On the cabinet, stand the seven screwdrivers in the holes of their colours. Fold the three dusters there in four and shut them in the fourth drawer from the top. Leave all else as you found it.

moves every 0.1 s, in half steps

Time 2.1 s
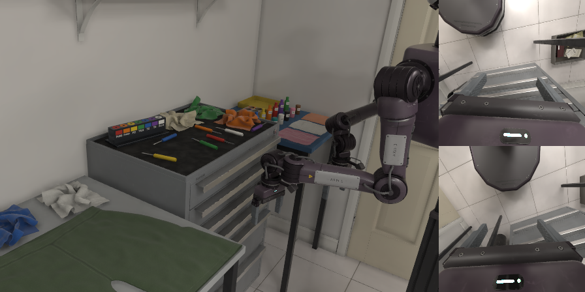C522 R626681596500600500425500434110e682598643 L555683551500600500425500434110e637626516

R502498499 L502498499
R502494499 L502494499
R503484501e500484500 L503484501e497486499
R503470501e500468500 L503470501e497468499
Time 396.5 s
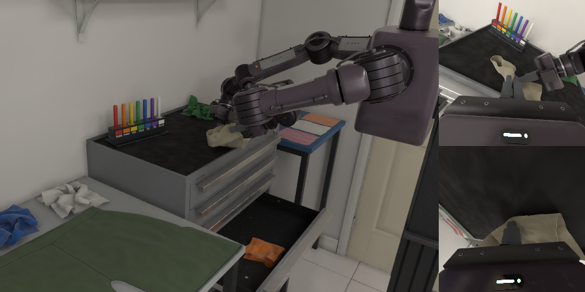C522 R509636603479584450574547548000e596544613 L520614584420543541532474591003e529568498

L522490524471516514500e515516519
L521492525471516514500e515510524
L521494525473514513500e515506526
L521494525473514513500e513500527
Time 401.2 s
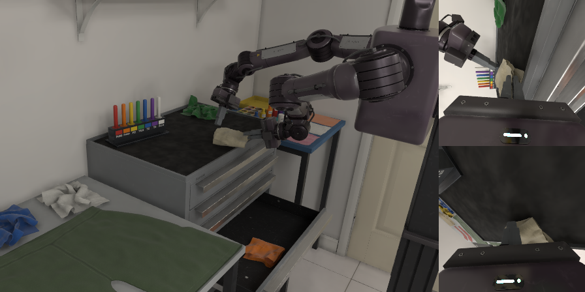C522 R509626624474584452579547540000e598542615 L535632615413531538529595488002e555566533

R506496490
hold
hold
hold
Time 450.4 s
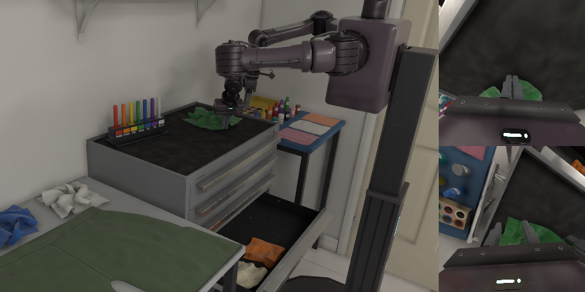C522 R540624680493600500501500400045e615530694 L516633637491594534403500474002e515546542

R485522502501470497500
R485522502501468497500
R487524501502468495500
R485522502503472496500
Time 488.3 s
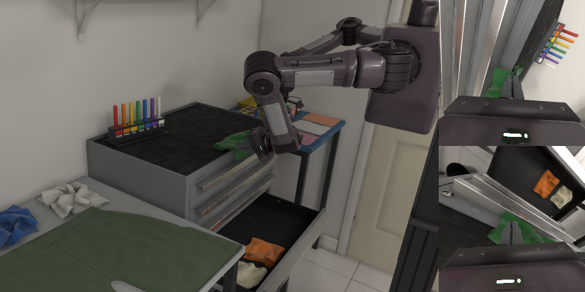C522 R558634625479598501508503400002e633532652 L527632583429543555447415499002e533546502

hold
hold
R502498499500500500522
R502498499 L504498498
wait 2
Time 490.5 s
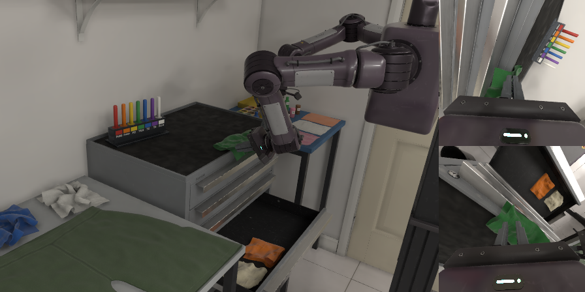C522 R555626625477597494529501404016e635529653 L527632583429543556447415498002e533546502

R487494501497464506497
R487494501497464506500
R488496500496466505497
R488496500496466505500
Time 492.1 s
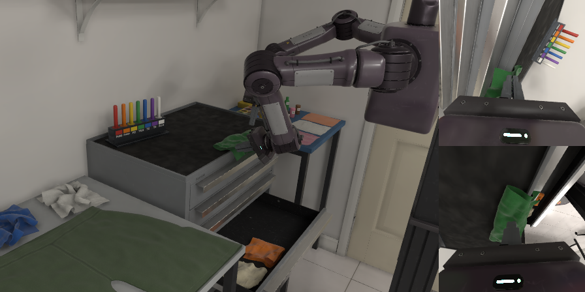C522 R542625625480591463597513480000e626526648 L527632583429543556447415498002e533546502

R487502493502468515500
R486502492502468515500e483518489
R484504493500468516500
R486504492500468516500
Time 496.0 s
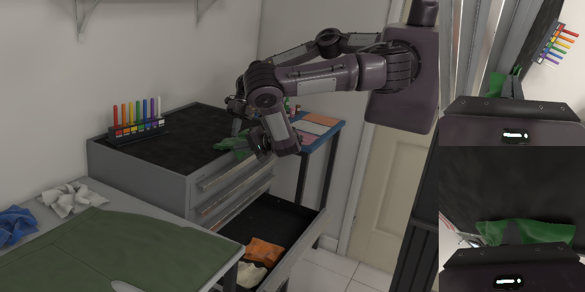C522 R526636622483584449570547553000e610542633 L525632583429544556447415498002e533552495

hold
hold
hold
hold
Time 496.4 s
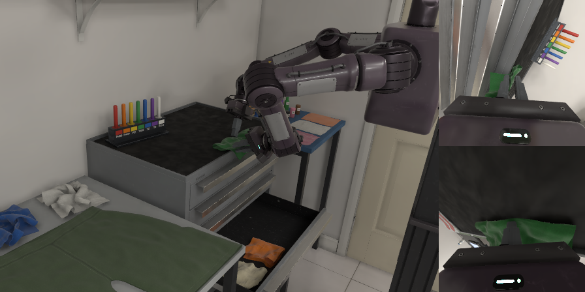C522 R526636622483584449570547553000e610542633 L525632584429543556447415498012e533552495

hold
hold
L503500501
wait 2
L509500495500500500505
L515500490500500500509e503510496
L520496487e503514494
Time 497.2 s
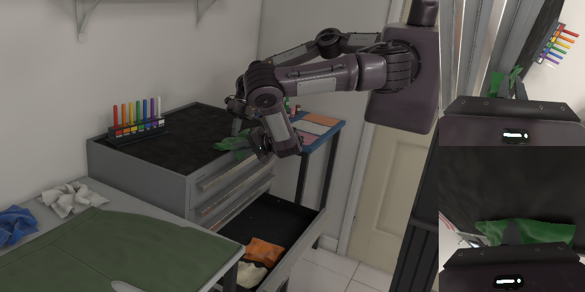C522 R526636622483584449570547553000e610542633 L526632583429544556447415498012e533553495

L524496482501500502514e504516495
R504500500498502501500 L528496480e504520500
L527498483501500502507e505520502
R502500499500500500500 L527500487499500503500e507520517
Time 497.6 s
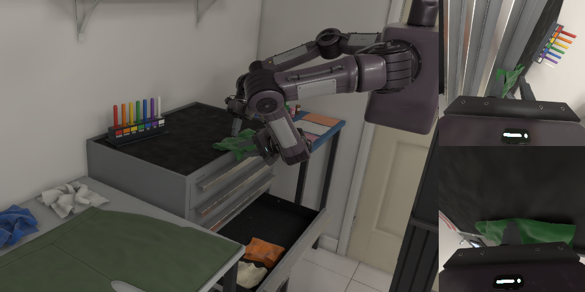C522 R526636622482584448571548552000e610542633 L531632579429543556447415498032e534556496

R500502500 L525502491498502508506e508518535
L518504499494502515500e513526548
R501500502 L511506508494504517506e515530540
R501500502 Le510520518
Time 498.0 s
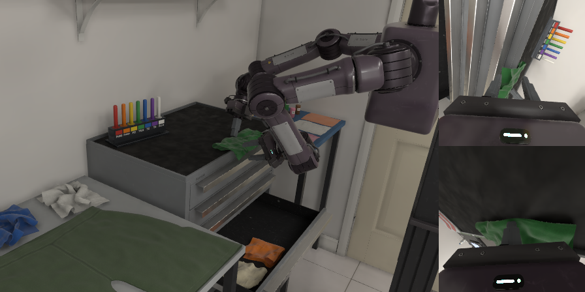C522 R526636622482584448571548553000e609543632 L535633579427539556455411503045e537562505

R500500500
hold
hold
hold
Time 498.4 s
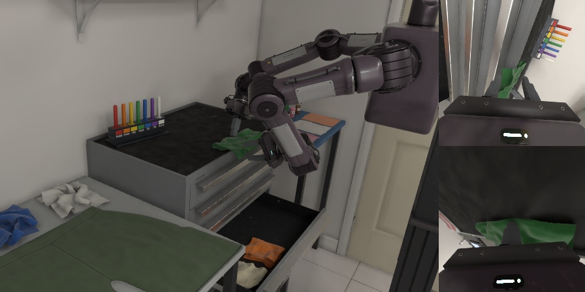C522 R525636622482584448571547553000e609543632 L535633579427538556456410503045e537562506

hold
hold
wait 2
Le502510487
Le505526463
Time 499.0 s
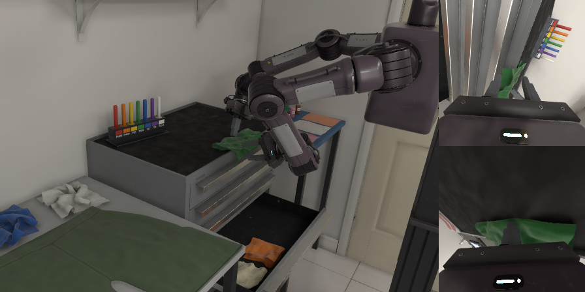C522 R525636622482584448571548553000e609543632 L535633579426538556456410503045e537563505

Le510540440
L504498500e518558417
Le523550430
Le524542444
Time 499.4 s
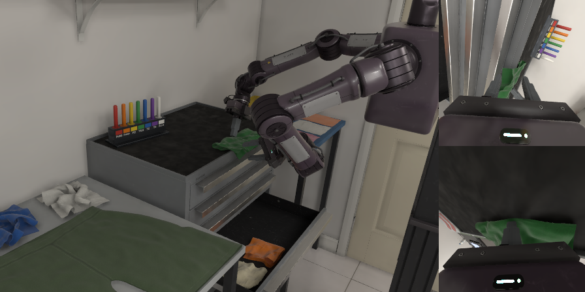C522 R525636622482584448571547553000e609543632 L535633579426538556456410503045e541572492

Le527540446
Le530538451
Le533536457
Le537536459
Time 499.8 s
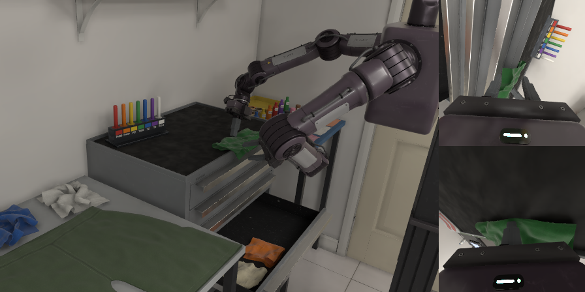C522 R525636622482584448571548553000e609543632 L535633579426538556456410503045e547581481

Le539536463
Le541534466
Le544532469
Le546532472
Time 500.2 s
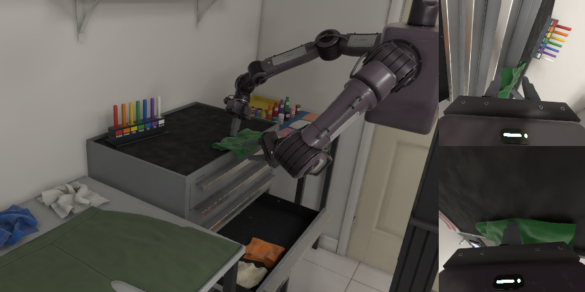C522 R525636622482584448571548553000e609543632 L535633579426538556456410503045e557589473

Le547532474
L502498499501500502500e542526481
L502498499e523512492
hold
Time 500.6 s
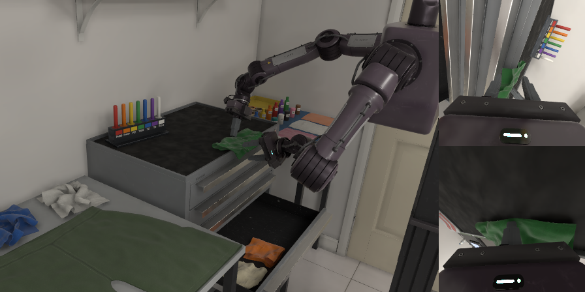C522 R525636622482584448571548553000e609543632 L535633579426538556456410503045e565594469

hold
hold
L504498503497500504513
R502502499 L505500504496502509500
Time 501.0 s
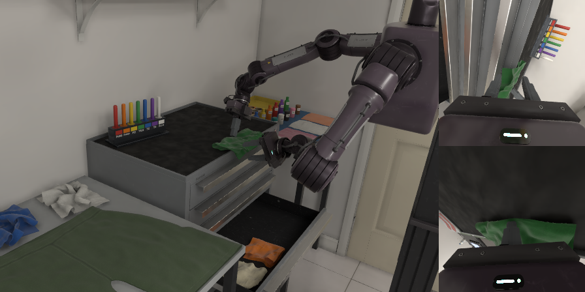C522 R525636622482584448571548553000e609543632 L535633579425537556458409504045e565594469

R501502502 L507502508496502514500
R501502502 L508504510494504517500
R500502500 L508502510494504517500
R500502500 L506502511494502517500
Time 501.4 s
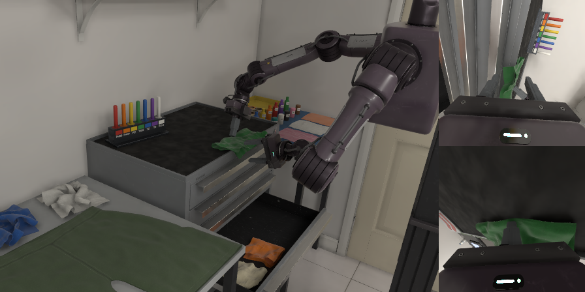C522 R524636623482584448570548553000e608544631 L536634581423530556470405509058e567597473

R500502500 L508504510494502517500
L507502508495504516500
R503502501502500499500 L505502504497502511500
R503502501 L505500504498502508500
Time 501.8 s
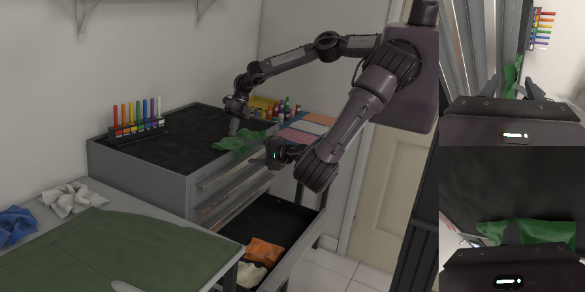C522 R524637623483584448570547553000e608545630 L537635583421523557480403513058e568599476

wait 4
L500500500
hold
hold
hold
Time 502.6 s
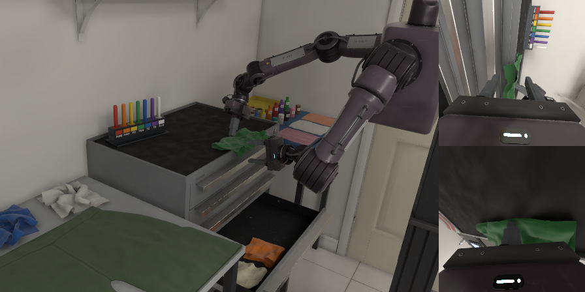C522 R524637623483584448571547553000e608545629 L537635583421523557482403513058e569599476

L495502503500498500500
L487504505500496500500
L478506510500494500500
L475506514500494500500
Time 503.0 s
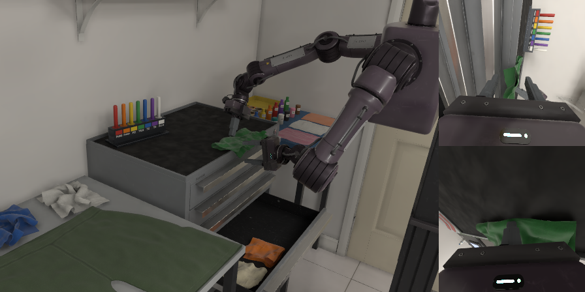C522 R524637623483584448571547553000e608545629 L533636585419523554481403512058e569599478

L475504516
L474500519
L477498517
L482498512
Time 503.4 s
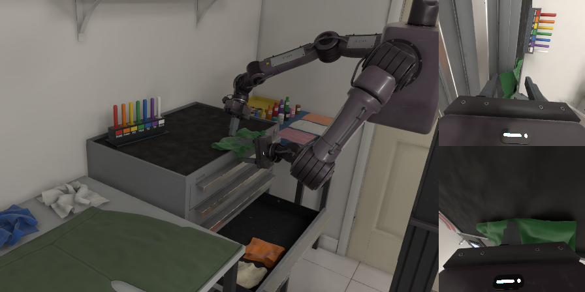C522 R524637623483584448570547553000e608545629 L528636588419522554481403512058e568599482

L487500509
L491500505
L496498502
L500498500
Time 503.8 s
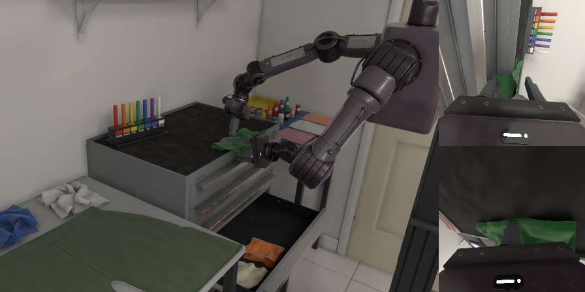C522 R524637623483584448571547553000e608545629 L525636589419523554481403512058e567599482

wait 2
L504498500498500501496
L506496499498500501489
L508492498
L507492496500500500486
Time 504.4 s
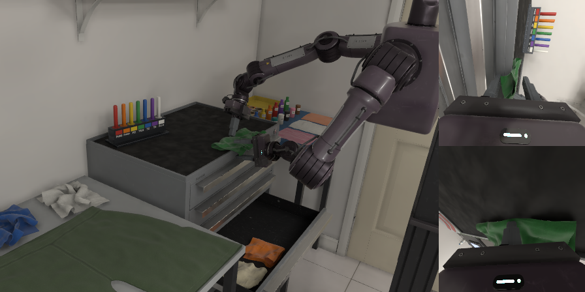C522 R524637623483584448570547553000e608545629 L526635589419523554481403513041e567599482

L507494496
L505492497501500502483
L504490498e489496501
L500492500500500500482e489494501
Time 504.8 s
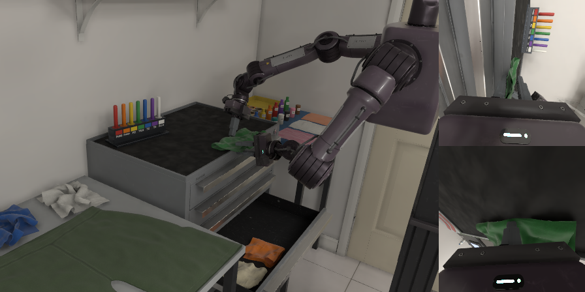C522 R524637623483584448570547553000e608545629 L527634589419522554482402513022e566599482

L497496504
L499502503500500500492
L499502503
L500502500
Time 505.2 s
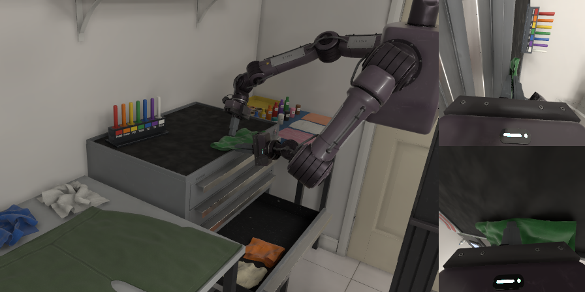C522 R524637623483584448570547553000e608545629 L526634589419522554482403513003e566599482

hold
L502500499
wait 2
L503494501494502501500
L503490501488504502500
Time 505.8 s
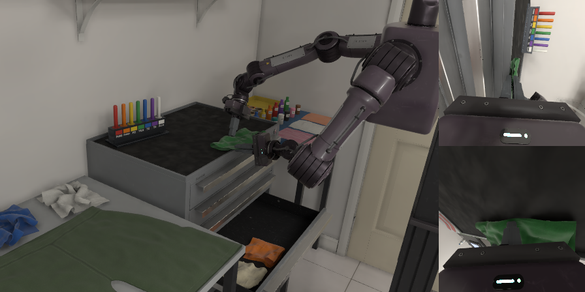C522 R524637623483584448570547553000e608545629 L526634589419523554482403515003e566598482

L501486502482506505500
L502482504477508508500
L505480504471508509500
L506478503468508508500
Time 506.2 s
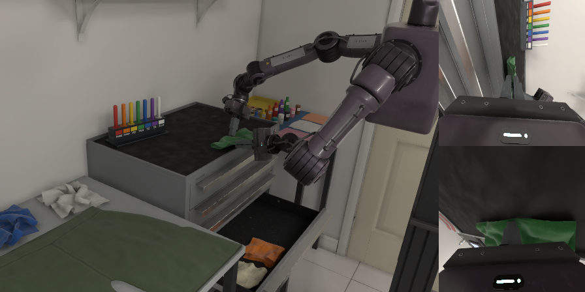C522 R524637623483584448571547553000e608545629 L527631590420528554489406532003e563596482

L506478506466510509500
L507478508467512511500
L508478510469512510500
L509478511469512510500
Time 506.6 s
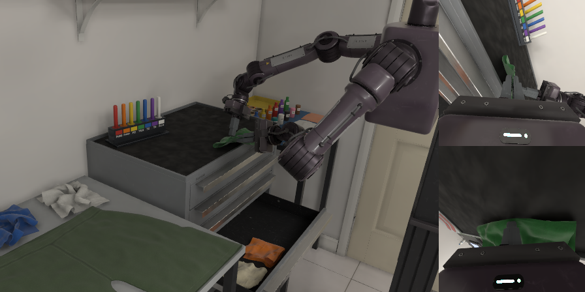C522 R524637623483584448571547553000e608545629 L527627591422535552498415553003e559594483

L509478513469512510500e478484519
L512480514469514510500
L513482516469514510500
L514482517469514510500
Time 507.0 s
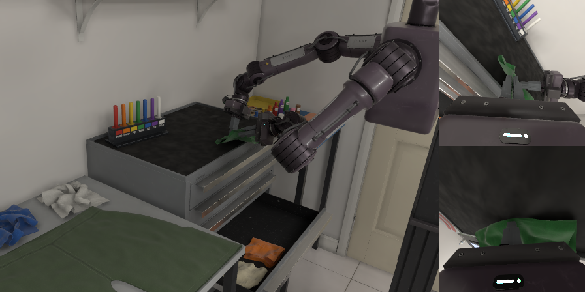C522 R524637623483584448571547553000e608545629 L530622595425542551512433573003e555591487

L515480519470516512500
L515482519470516512500
L515484519472516511500
L516486521472516511500
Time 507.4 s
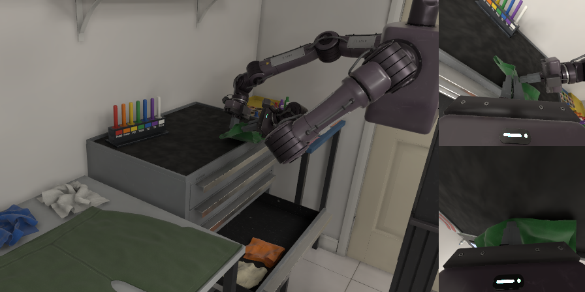C522 R524637623483584448570547553000e608545630 L532618599427547550527453584003e551587493

L516488521471516514500
L519488522471516514500
L520488523473518513500
L520490523473518513500
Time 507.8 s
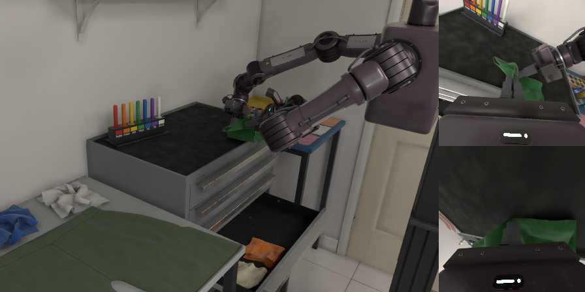C522 R524637623483584448570547553000e608545630 L535616604428550548540473588003e548583499

L520492523474518515500
L518494524474518515500
L520496523474518515500
L520496523475518516500
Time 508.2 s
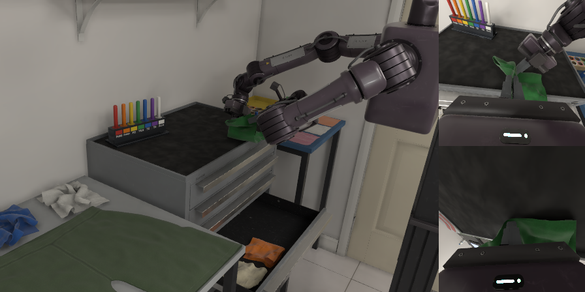C522 R524637623483584448570547553000e608545630 L539615609429552547554496584003e547580505

L521498525475520516500
L520500523475520516500
L520502523477518517500
L517504523477518517500
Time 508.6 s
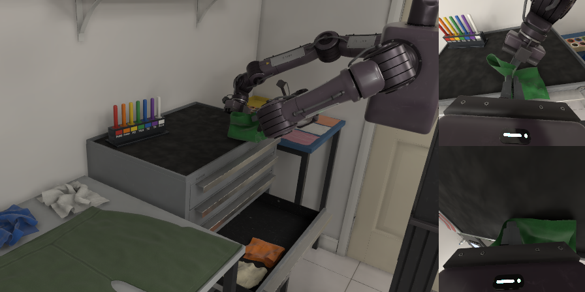C522 R524637623483584448570547553000e608545630 L543615615429552548565523573003e546577511

L516504521477516517500
L514504517481514515500
L512502514485512510500
R504502498 L509502509490508508500
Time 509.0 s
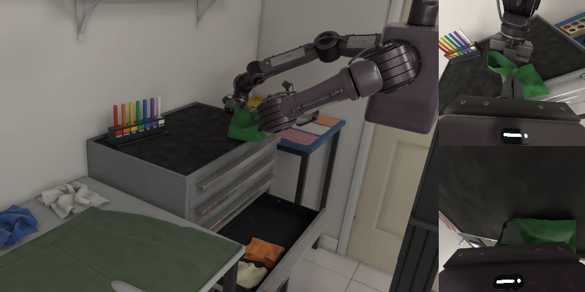C522 R524637623483584448570547553000e608545630 L546616620428551548569540560003e547576515

L506502503496504505500
hold
hold
L501498497
